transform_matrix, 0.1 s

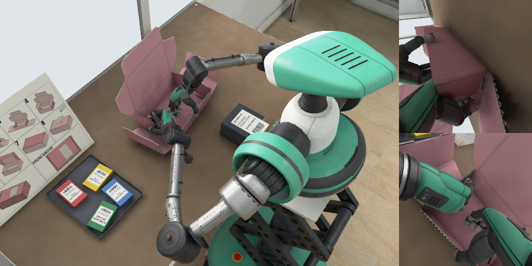R 449 35 58, -35 -12 -93, 87 32 -37, 59, tips 15 13 125, 21 87 126, 4 88 125, -12 89 122, -28 91 109. L 522 147 35, 81 23 -54, -19 97 12, 0, tips 16 -37 123, 22 -50 125, 4 -50 123, -12 -47 121, -28 -49 109. Base. Camera -107 746 1164, 34 -49 -80, -80 -60 3
right matrix: -0.344 0.872 -0.349 0.449 0.939 0.324 -0.117 0.035 0.011 -0.368 -0.930 0.058; gripper: 0.059; thumb: 0.015 0.013 0.125; index: 0.021 0.087 0.126; middle: 0.004 0.088 0.125; ring: -0.012 0.089 0.122; little: -0.028 0.091 0.109
left matrix: -0.557 -0.194 0.807 0.522 -0.006 0.973 0.230 0.147 -0.830 0.124 -0.543 0.035; gripper: 0.000; thumb: 0.016 -0.037 0.123; index: 0.022 -0.050 0.125; middle: 0.004 -0.050 0.123; ring: -0.012 -0.047 0.121; little: -0.028 -0.049 0.109
base: 0.000 0.000 0.000

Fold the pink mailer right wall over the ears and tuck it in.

right matrix: -0.390 0.867 -0.310 0.449 0.921 0.373 -0.115 0.026 0.016 -0.330 -0.944 0.094; gripper: 0.040; thumb: 0.016 0.026 0.123; index: 0.021 0.079 0.125; middle: 0.004 0.081 0.125; ring: -0.012 0.082 0.122; little: -0.028 0.084 0.109
left matrix: -0.558 -0.196 0.807 0.524 -0.005 0.972 0.233 0.149 -0.830 0.126 -0.543 0.027; thumb: 0.019 -0.058 0.115; index: 0.019 -0.037 0.119; middle: 0.004 -0.048 0.123; ring: -0.012 -0.045 0.121; little: -0.028 -0.050 0.109
